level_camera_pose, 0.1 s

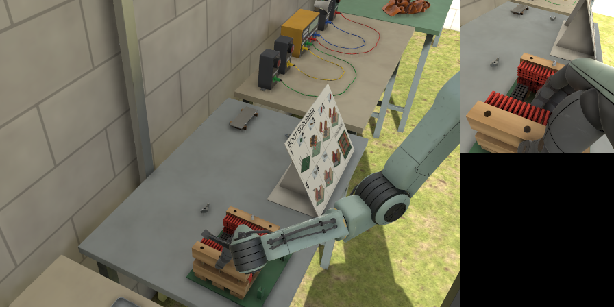R 2 996 784, -40 90 18, 48 4 88, 50, tips 19 21 149, 27 90 150, 5 90 150, -16 91 145. Base. Camera 1942, 1 63 78, 100 -1 0
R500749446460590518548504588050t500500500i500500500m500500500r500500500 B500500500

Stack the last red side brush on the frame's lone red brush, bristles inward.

R500750446460590517548504588035t501529494i500484497m500491498r500496500
